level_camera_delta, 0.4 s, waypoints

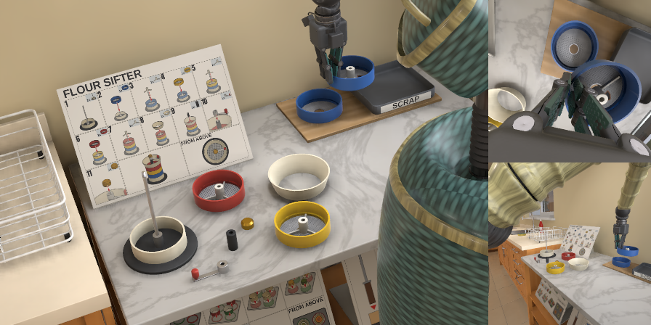R 106 1045 1808, -1 100 0, 92 1 38, 8. Camera 1208, -6 58 81, 99 11 0

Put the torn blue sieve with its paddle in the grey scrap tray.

R614534609501500499492
